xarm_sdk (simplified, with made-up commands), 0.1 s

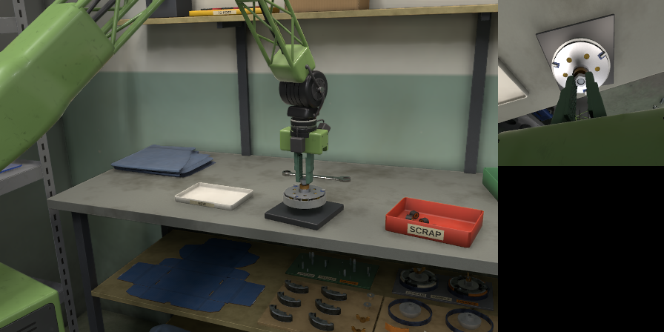R 892 -105 87, 0 0 -100, 9 -100 0, 17. Base. Camera -145 -722 511, 76 58 -30, 60 -80 -4
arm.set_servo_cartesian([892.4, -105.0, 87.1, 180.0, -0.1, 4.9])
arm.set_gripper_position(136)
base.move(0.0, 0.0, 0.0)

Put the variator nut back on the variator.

arm.set_servo_cartesian([892.4, -104.9, 89.2, 180.0, -0.1, 4.9])
arm.set_gripper_position(259)
base.move(-0.1, 0.0, 0.0)
